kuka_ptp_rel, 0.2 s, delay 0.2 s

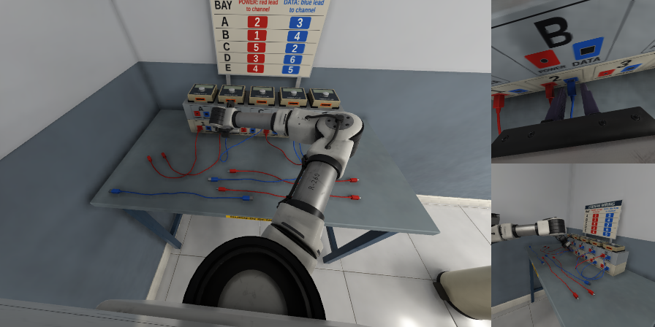R joints 35 101 -102 104 -123 65 81, 861 138 44, 64 1 -77, 1 -100 0, 28. Torso joints 607. Base. Head 5 50. Camera 247 7 545, 64 6 -76, 9 -100 0

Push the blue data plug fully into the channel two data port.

PTP_REL {A1 -0.05, A2 -0.05, A3 -0.03, A4 -0.10, A5 -0.03, A6 -0.03, A7 -0.03}
